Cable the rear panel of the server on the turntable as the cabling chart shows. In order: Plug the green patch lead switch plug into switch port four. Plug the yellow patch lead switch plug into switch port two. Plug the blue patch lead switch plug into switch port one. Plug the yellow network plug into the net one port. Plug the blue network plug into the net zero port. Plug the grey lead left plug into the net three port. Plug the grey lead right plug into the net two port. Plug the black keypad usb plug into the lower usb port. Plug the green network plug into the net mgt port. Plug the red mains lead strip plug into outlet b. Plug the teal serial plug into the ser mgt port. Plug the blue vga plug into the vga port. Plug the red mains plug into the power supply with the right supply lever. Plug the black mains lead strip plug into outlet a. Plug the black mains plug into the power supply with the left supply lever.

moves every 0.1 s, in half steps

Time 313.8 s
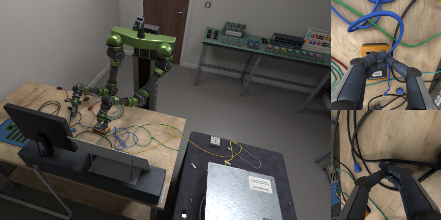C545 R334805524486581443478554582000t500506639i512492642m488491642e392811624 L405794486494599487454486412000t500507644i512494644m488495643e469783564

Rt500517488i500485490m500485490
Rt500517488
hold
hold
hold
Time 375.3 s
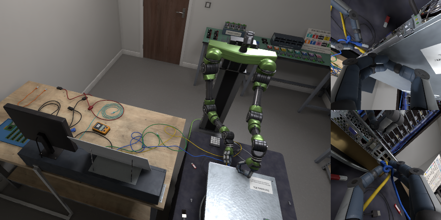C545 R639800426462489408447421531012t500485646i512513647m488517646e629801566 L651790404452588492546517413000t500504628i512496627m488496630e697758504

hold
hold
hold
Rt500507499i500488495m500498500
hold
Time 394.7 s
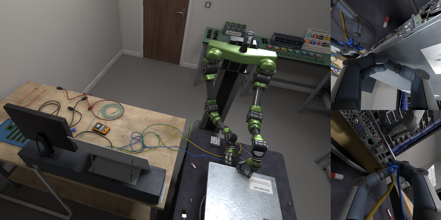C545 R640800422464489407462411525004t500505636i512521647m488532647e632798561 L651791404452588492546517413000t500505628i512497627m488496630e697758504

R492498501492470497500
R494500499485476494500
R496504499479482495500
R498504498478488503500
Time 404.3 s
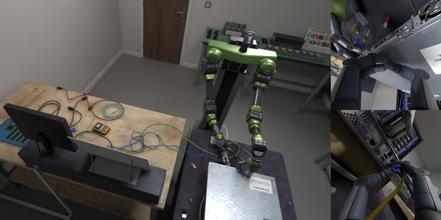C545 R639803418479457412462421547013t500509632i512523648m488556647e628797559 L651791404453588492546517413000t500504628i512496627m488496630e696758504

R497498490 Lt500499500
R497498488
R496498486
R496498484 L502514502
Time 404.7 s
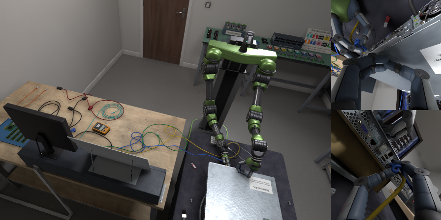C545 R639804417479457412462421548013t500510631i512524648m488556647e628797558 L651791404452588492546517413000t500505628i512497627m488496630e696757504

R496498484
hold
L504514501
hold
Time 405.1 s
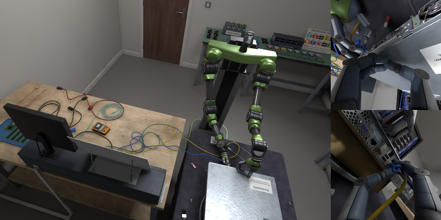C545 R638804417479457412462421548013t500510631i512524648m488556647e628796557 L651790404452588492546517413000t500504629i512496627m488496630e696757504

hold
R496498486
R496498484 L506514503
R496498482
L508514503
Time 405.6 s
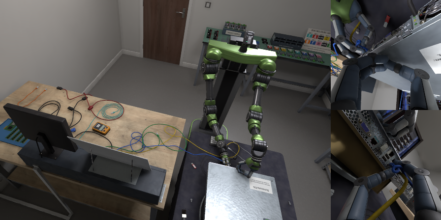C545 R638804416479457412462421548013t500510631i512524648m488556647e628796557 L651790404452588492546517413000t500504629i512496627m488496630e697758504

hold
hold
hold
R499496490 L504514501
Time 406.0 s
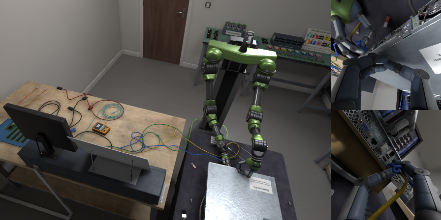C545 R638804416480457412462421548013t500511631i512524648m488556647e628795556 L651790404452587492546517413000t500505629i512496627m488496630e697758504

R500496496 L502514502
R500496500 L500514502
R502496504
R502496504
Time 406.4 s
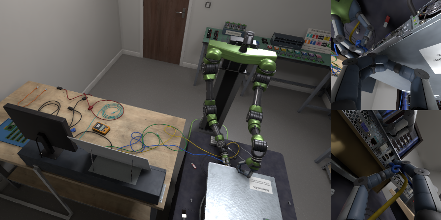C545 R638804417479457412462421548013t500510632i512524648m488556647e628796557 L651790404453588492546517413000t500504629i512496627m488496630e697757504

R502496504 Li500501503
hold
hold
hold
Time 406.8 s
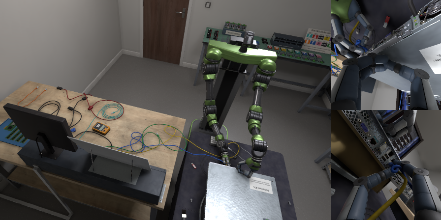C545 R638804417479457412462421547014t500509633i512523648m488556647e628796558 L651791404453588492546517413000t500504629i512496627m488496630e697758504

hold
Rt500482511i500511500
Rt500472513i500516500
hold
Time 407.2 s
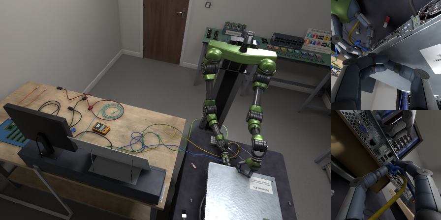C545 R639803417479457412462421547036t500491643i512532648m488556647e628796558 L651790404453588492546517413000t500504629i512496627m488496630e697758504

Rt500476505i500508500
Rt500478501i500498499m500501499
Rt500479500i500495499
Rt500489499i500495499
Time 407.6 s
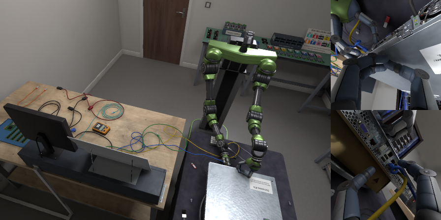C545 R639803417479457412462421547064t500464646i512533647m488557647e628796558 L651790404453588492546517413000t500504629i512496627m488496630e697758504

Rt500497500
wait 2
R501498506t500501500
R502498514
R505496526
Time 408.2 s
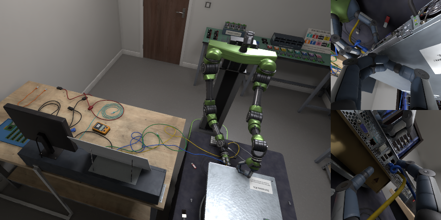C545 R639803418479457412462421547063t500464646i512532647m488557647e628797559 L651790404453588492546517413000t500504629i512496627m488496630e697758504

R509492537
R512488551
R516480563
R519462572 L500510502
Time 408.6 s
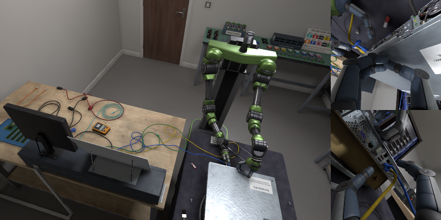C545 R640802424479458412462420547063t500464646i512532647m488557647e627802566 L651790404453588492546517413000t500504629i512496627m488496630e697758504

R521440574 L500504502
R521414570 L500494502500500500500
R516392563 L500478502
R512380551 L500444502
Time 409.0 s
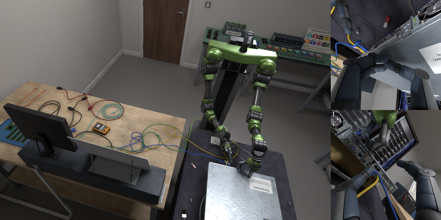C545 R643793434479458412462420547063t500464646i512532647m488557647e627807576 L651790404453588492546517413000t500505629i512497628m488496630e696757503

R509380539 L498412502i500500501
R505408526 L500418504
hold
L500478504
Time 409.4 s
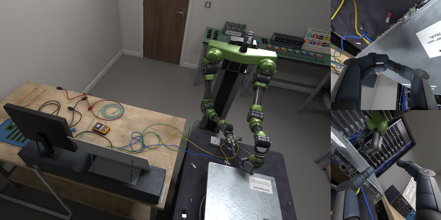C545 R645775440479458412462420547063t500464646i512532647m488557646e627808578 L651779404453588492546517413000t500505629i512497629m488496630e696753502

hold
hold
hold
hold
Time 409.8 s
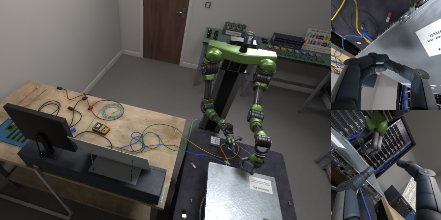C545 R645775440479458412462420547063t500464646i512532647m488557646e627807578 L651778404453588492546517413000t500505629i512497629m488496630e696753502

hold
R500498504
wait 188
R498494502 L500494504
R498486502e501486496 L500486504e500484498
